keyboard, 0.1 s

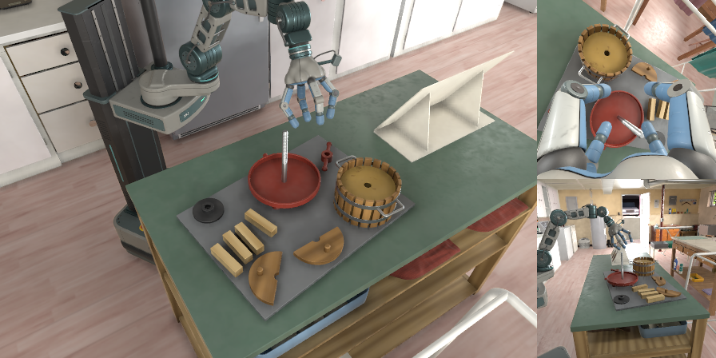R 113 702 922, 21 84 -50, -95 6 -31, 80, tips 0 -47 158, 52 0 158, 0 52 158, -52 0 158. Base. Camera 1832, -1 71 70, 100 1 0

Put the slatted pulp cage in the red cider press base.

> d14 f11 s10 i3 q2 l2 x21 thumb 0 4 0 index -4 0 0 middle 0 -4 0 ring 4 0 0
